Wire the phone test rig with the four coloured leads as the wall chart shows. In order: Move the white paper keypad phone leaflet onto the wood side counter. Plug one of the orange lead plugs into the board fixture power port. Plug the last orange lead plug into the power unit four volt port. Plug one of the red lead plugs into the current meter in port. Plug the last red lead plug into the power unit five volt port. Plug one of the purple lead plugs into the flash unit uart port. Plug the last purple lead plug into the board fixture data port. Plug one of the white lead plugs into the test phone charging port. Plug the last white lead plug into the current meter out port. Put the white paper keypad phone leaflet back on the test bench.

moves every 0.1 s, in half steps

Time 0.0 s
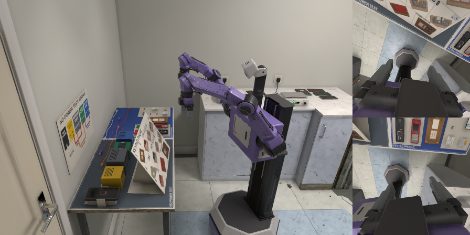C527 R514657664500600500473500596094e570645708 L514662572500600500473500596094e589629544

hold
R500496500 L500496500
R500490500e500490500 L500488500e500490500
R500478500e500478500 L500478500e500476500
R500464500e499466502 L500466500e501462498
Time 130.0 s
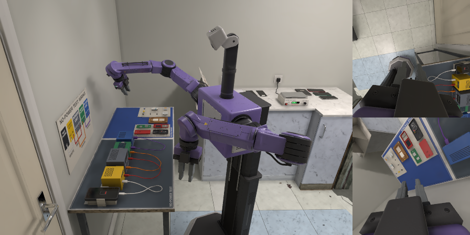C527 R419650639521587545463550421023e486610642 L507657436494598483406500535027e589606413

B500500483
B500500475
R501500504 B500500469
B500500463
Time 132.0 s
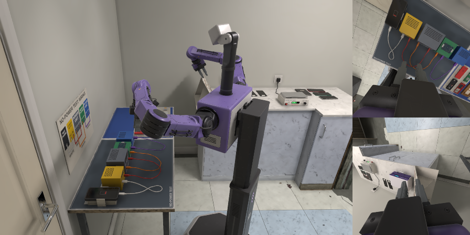C527 R561650724549587509415550484023e599610672 L448657534483598495473500596027e480605452

B500500417
B500500419
B500500422
B500500425
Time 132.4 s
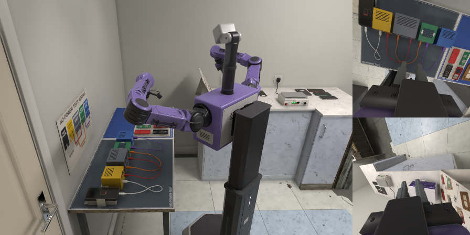C527 R605650722550587497413550505023e629610662 L450657564482598499496500600027e460605477

R498500499 B500500428
B500500433
B500500438
B500500443
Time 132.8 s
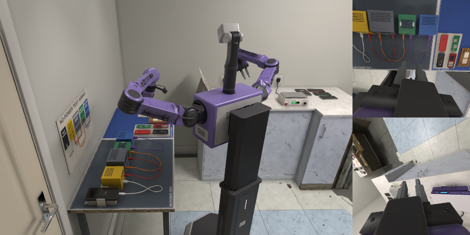C527 R639650712548587487416550522023e652610648 L456657587482598503516500599027e449605501

R498498499 L499500497 B500500447
B500500453
B500500460
R498500499 B500500466
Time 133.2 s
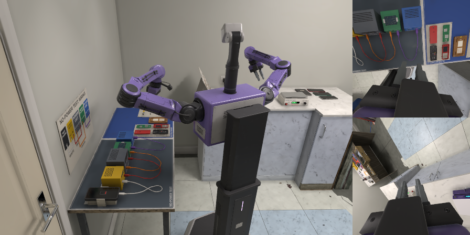C527 R659650703546587482419550532023e666610636 L462657601483598505528500596027e445606519

L498500499 B500500472
R497500501 B500500479
B500500487
R497498501 L499500497 B500500493
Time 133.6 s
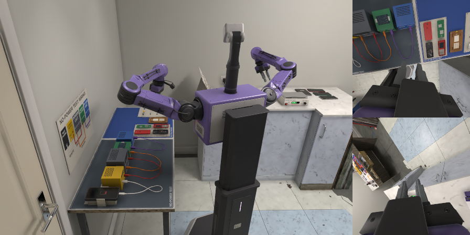C527 R670650697545587479422550537023e672610630 L467657608483598506535500594027e443606527

B503500500
B510500508
B521500516
R495504507 B532501523
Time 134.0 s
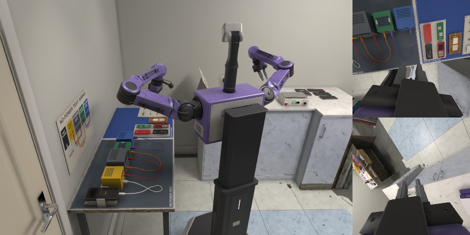C527 R666649701545587480421549536023e669610635 L464656609483598506533500594027e442606529

R492504512498498499500 L493504508 B541501530
B549502536
B556502540
B562503544
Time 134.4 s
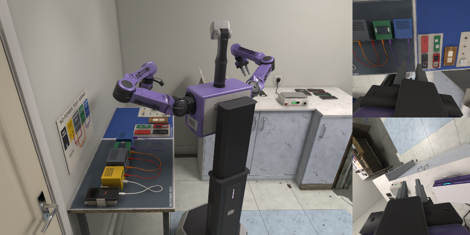C527 R636650734548587485417550525023e651610664 L447657618482598504521500598027e436606534

B566503546
B568503548
B568503548
R498500499 B566503548
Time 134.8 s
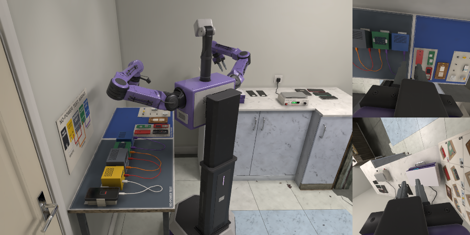C527 R595650769549587492414550513023e621610700 L426657626482598501507500600027e427606541

B563503545
B559502541
B553502537
B545502532
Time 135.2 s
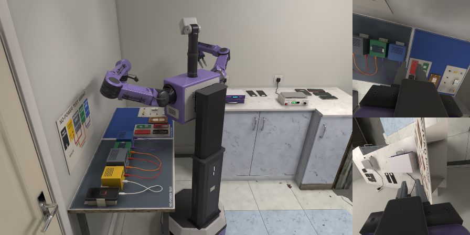C527 R557650792550587498414550502023e590610729 L407657630482598499494500600027e419606546

B536501526
B526501517
R508496494 L506496496 B515501510
hold
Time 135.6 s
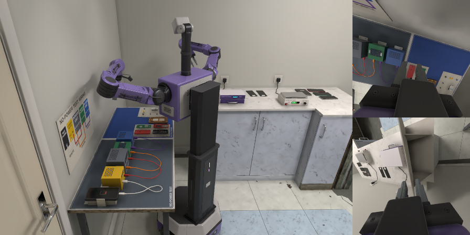C527 R542650800550586501414550498023e575610740 L399657631483598498490500599027e414606548

R510498495
hold
hold
hold
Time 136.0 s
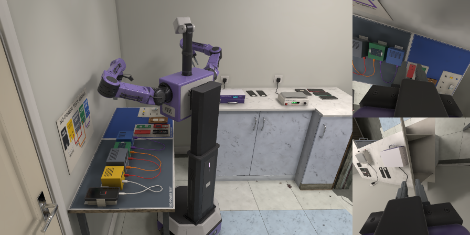C527 R544650800550587501413550498023e575610740 L400656631482598498490500599027e414606548

hold
hold
hold
hold
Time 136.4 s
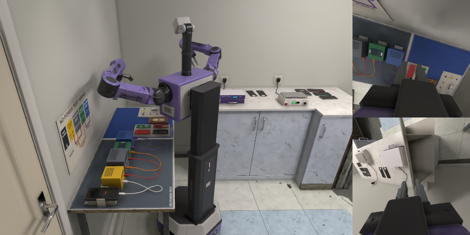C527 R543650800550587501413550498023e575610740 L400657631482598498490500599027e414606548

hold
hold
R511516498500500500527
R525534496e525512496
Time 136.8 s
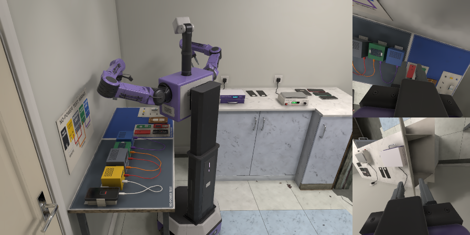C527 R544651799550587501413550498051e576610740 L399657631482598498490500599027e414606548

R538552494500502500500e536518494
R542558496e537518492
R540560495e536522494
R535558497e534526493
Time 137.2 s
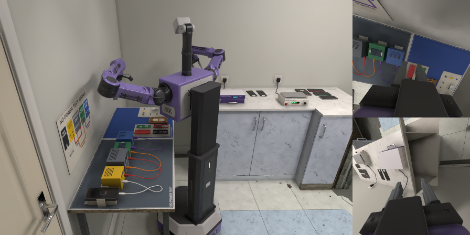C527 R551660799550587500413550499050e582614739 L400657631482598498490500599027e414606548

R532556499
R532556500
R530550500
R525542500
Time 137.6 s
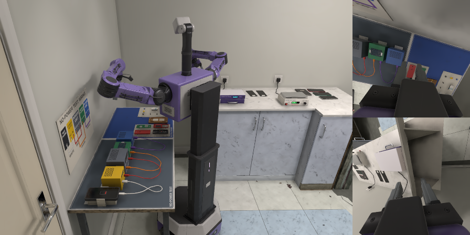C527 R557671799550587500413550499050e587619738 L400657631482598498490500599027e414606548

R517528500
hold
hold
hold
R498498499500500500460
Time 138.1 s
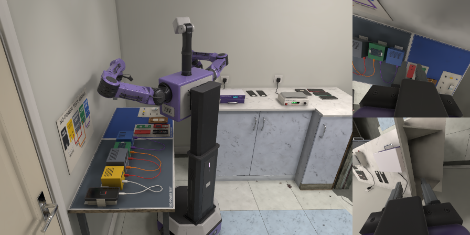C527 R558674799550587500413550499050e589622738 L400657631482598498490500599027e414606548

R500500500500500500460
R500500500500500500460
R500500500500500500483
hold
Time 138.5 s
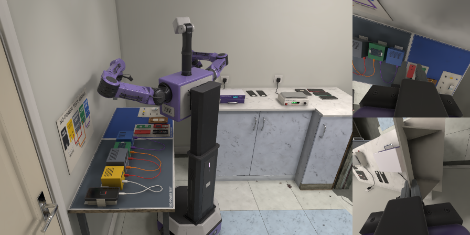C527 R558674799550587500413550499007e589622738 L400657631482598498490500599027e414606548

hold
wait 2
R496476501
R492448499
R485414499
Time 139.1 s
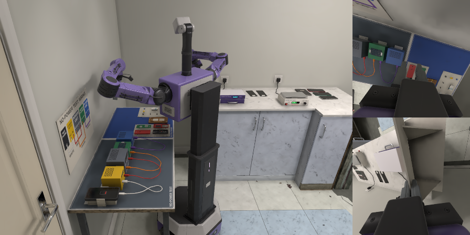C527 R558670799550587500413550499007e588620738 L400657631482598498490500599027e414606548

R478394497503502499500
R465386486503506499500
R450392472503512499500
R434416452503520499500
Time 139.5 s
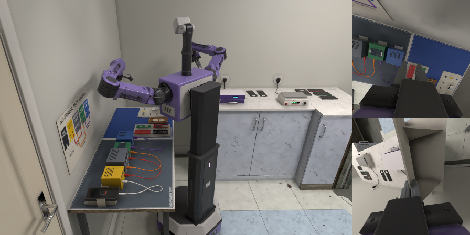C527 R552652796549587498413549502007e583608737 L400657631482598498490500599027e414606548

R422442433503528499500
R412468418501534498500
R408484413501536498500
R406492410501538498500
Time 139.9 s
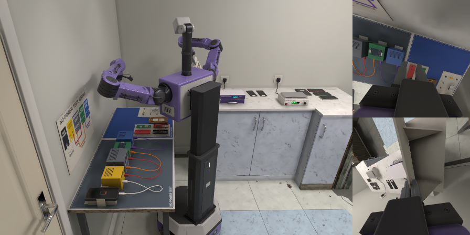C527 R538645784548587488415550519007e572594733 L400657631482598498490500599027e414606548

R406496410501538498500
R406496410501538498500
R406496410501538498500e437460474
R404498409501538498500
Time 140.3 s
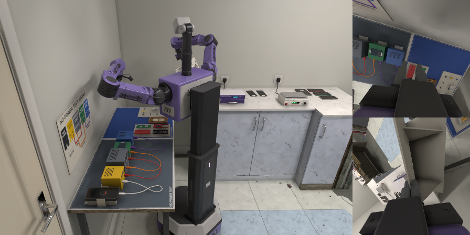C527 R523644770545587479421550536007e561585728 L400657631482598498490500599027e414606548

R404498409501538498500
R404498409500538500500e447478477
R404498409500538500500e450484478
R404498409500538500500e450486478
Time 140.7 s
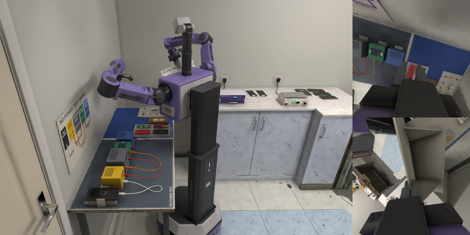C527 R506644754539587469432550554007e552581724 L400657631482598498490500599027e414606548

R406498412501538498500e447484475
R408496413501536498500
R411496416498534499500
R423498429498530499500
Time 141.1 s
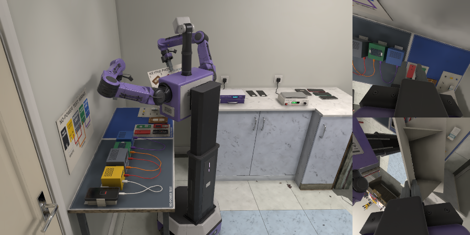C527 R487643737530587461448549570007e543578719 L400657631482598498490500599027e414606548

R443500446498524499500
R466500469
hold
R497498497
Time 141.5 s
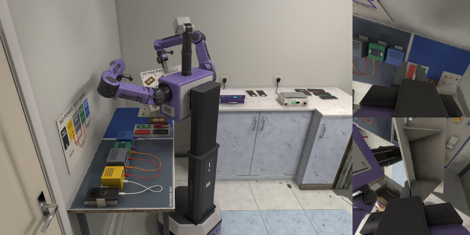C527 R480643730526587457456550574007e539577717 L399657631482598498490500599027e414606548

hold
hold
B500500502
B499500506
B498500513
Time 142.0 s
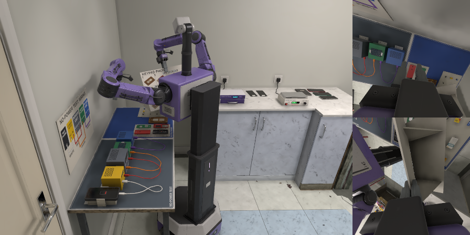C527 R479643730526587457455550574007e538577717 L400657630482598498489500599027e415606547

B497500521
B495500529
L499500496 B494500536
R499498496 B493500543
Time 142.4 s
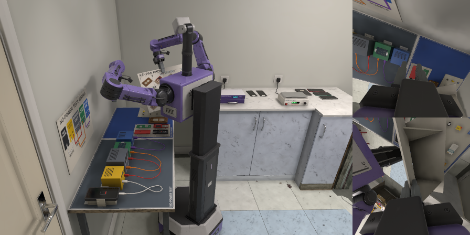C527 R472644725529587459450550571007e532577716 L400657620483598497482500598027e422606538

B493500549
L501500498 B492500554
B490499560
B489499566
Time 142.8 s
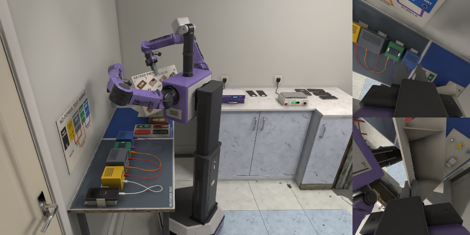C527 R461644716534587463441550564007e520577714 L403657602483598495470500595027e437606522

L503498497 B488499572
R501496496 B488499576
B487499581
B487499584
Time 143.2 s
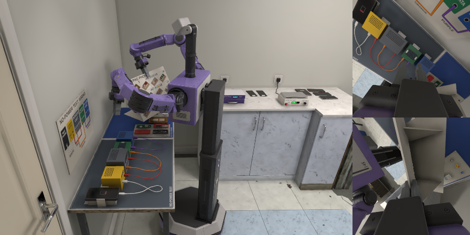C527 R445643695541587472428550549007e504577708 L415657571485598491449500586027e463606503

R500498500 B486499587
B486499589
Le499506497 B485499591
R503498499 B485499592
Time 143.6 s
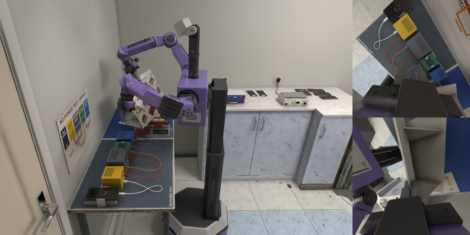C527 R434643674546587482420550532007e487577697 L431657546487598488432500573027e498607488

L503500499 B485499592
B485499592
B485499591
B486499590
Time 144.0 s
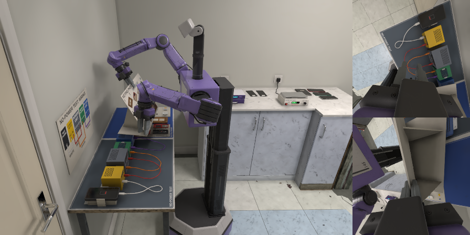C527 R428643645550587494414550511007e473577682 L458657521491598485415500553027e537607482

B486499588
B486499585
B486499582
B487499578
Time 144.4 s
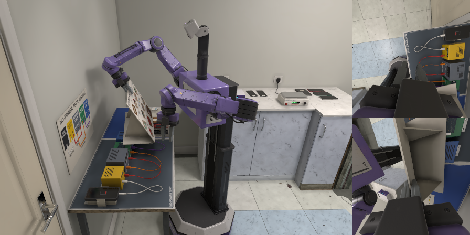C527 R430643615549587508414550487007e464577664 L492657503495598483404500528027e574607485

B488499574
L499498502 B489499569
B490499563
B491499557
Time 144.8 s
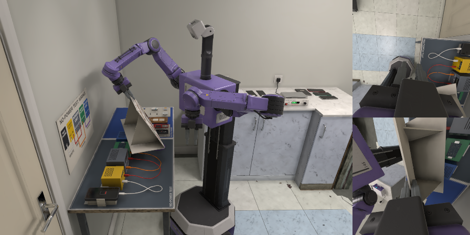C527 R435643595547587516418550472007e460577649 L516657497498598482401500511027e603607495

R499498504 B492499550
L499500502 B492499544
L497500501 B493499537
B495500530
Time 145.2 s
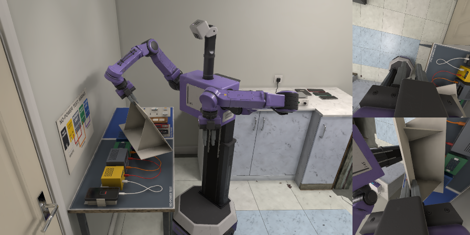C527 R443643580544587523423550459007e459577638 L538657495501598482400500495027e621607505

R499500502 B496500523
B497500516
L497500501 B498500509
R499498502
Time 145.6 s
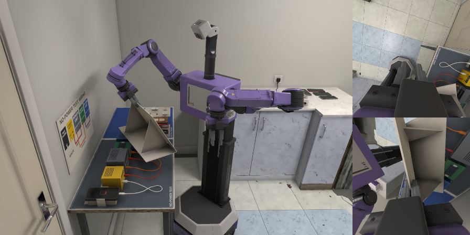C527 R446644575543587526426550455007e459577634 L545657495502598482401500490027e628607510

hold
R499498502
hold
hold
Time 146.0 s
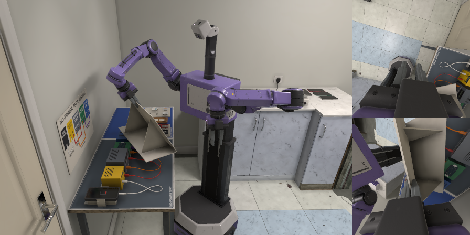C527 R445643575543587526426550455007e459577634 L545657495502598482401500490027e628607510

hold
R516498484502510494500
R535498466503520491500
R560500443506534483500
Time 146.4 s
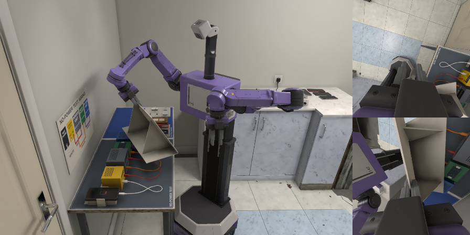C527 R449643571548585523424553462007e459577633 L545657495502598482401500490027e628607510

R578500423507542479500
R590500411507550475500
R596502406507552473500
R599514418507546475500
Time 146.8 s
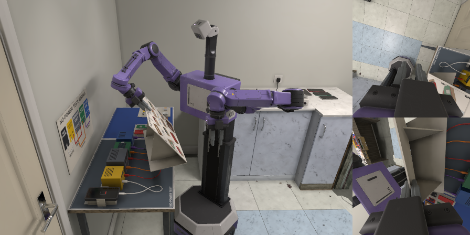C527 R465644556564576508425565487007e460579626 L545657495502598482401500490027e628607510

R595528434508536477500
R588548459506522483500
R581564480505512487500 L502500501
R578574495501504492500
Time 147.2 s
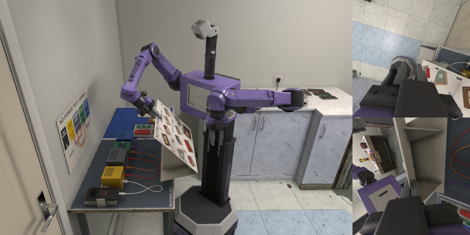C527 R480653548572569500431572499007e462580622 L545657495502598482401500490027e628607510

R574576500500500494500e512506472
R566572504502498494500e511510470
R554566504502498494500e506514470
R533554503
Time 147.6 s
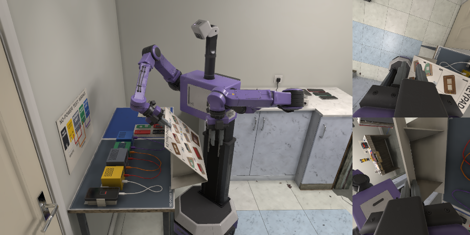C527 R490665548574568500432574499007e464581617 L545657495502598482401500490027e628607510

R509542503501500496500
R484530503
R468520501 L497498501
R455512501
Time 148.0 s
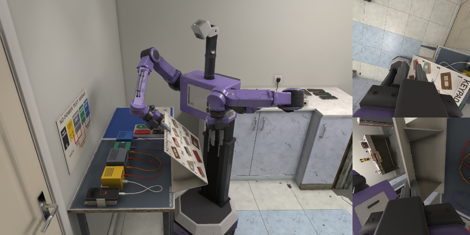C527 R490671548574567500433574499007e462584614 L545657495502598482401500490027e628607510

R449508501
R441508500 L500500500
R430504499504504501500
R424504499
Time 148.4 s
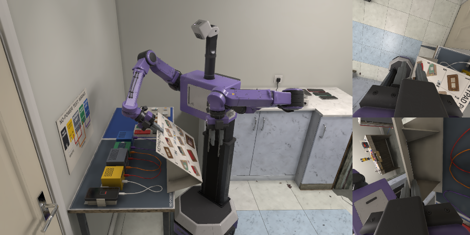C527 R478672548575566500434575498007e457588614 L545657495502598482401500490027e628607510

R420502500
R417502501
R417502501501504503500
R417500501
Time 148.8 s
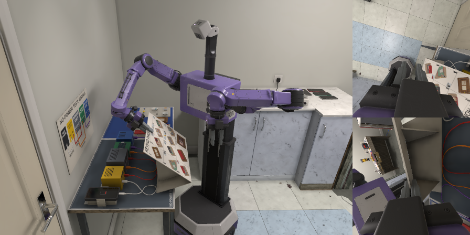C527 R463672548575566499434575499007e452593615 L545657495502598482401500490027e628607510

R420500500
R420500500501504503500
R418500499
R418500499501504503500
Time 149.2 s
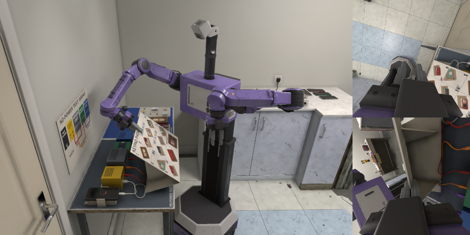C527 R449672548575566499434575500007e447599615 L545657495502598482401500490027e628607510

R418500499
R424500499501504503500
R439500500501504504500
R475498498502504511500
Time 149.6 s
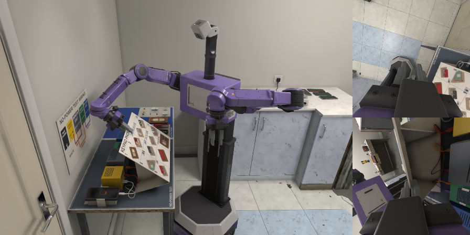C527 R438672548575566498434575501007e444608613 L545657495502598482401500490027e628607510

R514496496503504522500e532446500
R547496497503502533500
R562498498503500539500
R559502500503500535500
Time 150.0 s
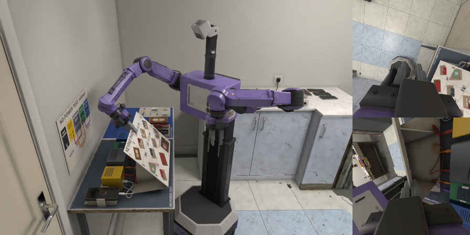C527 R445672547561579497421561502007e450596613 L545657495502598482401500490027e628606510

R551506501503500529500
R539508503503500522500
R533508503503500516500
R523506502503500510500
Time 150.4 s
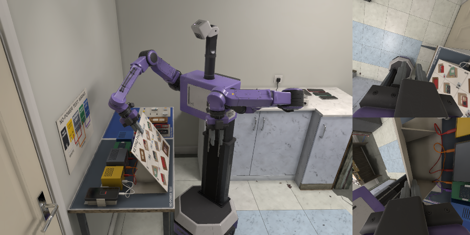C527 R452673547551586497414551502007e459587614 L545657495502598482401500490027e628606510

R512504502
hold
hold
hold
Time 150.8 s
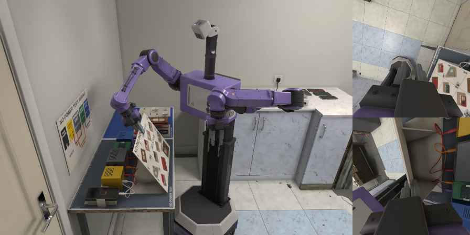C527 R453673547550586497414550502007e460586614 L545657495502598482401500490027e628607510

R499500502504500501540
R499502502504500501540 L500500500
R500500500502500501525
hold
